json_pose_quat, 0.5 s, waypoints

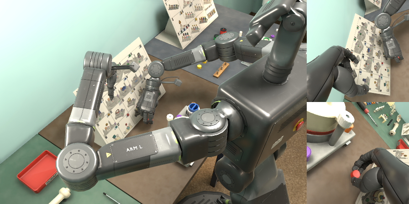R 415 81 856, 0 1 -100, -50 87 1, 13, tips 15 33 124, 25 61 126, 6 61 125, -9 41 58, -21 40 52. L 422 247 1141, 0 -1 -100, -77 64 -1, 41, tips 15 -9 124, 15 -85 126, 6 -43 74, -10 -40 66, -21 -39 59. Base. Camera -294 666 1927, 53 -45 -72, -64 -77 1
{"right": {"position": [0.415, 0.081, 0.856], "rotation": [0.001, -0.259, 0.966, 0.004], "gripper": 0.013, "thumb": [0.015, 0.033, 0.124], "index": [0.025, 0.061, 0.126], "middle": [0.006, 0.061, 0.125], "ring": [-0.009, 0.041, 0.058], "little": [-0.021, 0.040, 0.052]}, "left": {"position": [0.422, 0.247, 1.141], "rotation": [0.001, -0.424, 0.906, -0.004], "gripper": 0.041, "thumb": [0.015, -0.009, 0.124], "index": [0.015, -0.085, 0.126], "middle": [0.006, -0.043, 0.074], "ring": [-0.010, -0.040, 0.066], "little": [-0.021, -0.039, 0.059]}, "base": [0.000, 0.000, 0.000]}

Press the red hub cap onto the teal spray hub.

{"right": {"position": [0.416, 0.081, 0.871], "rotation": [0.000, -0.257, 0.966, 0.001], "gripper": 0.000, "thumb": [0.018, 0.057, 0.114], "index": [0.022, 0.048, 0.121], "middle": [0.005, 0.050, 0.120], "ring": [-0.010, 0.042, 0.056], "little": [-0.021, 0.042, 0.051]}, "left": {"middle": [0.006, -0.044, 0.073], "little": [-0.021, -0.040, 0.058]}}
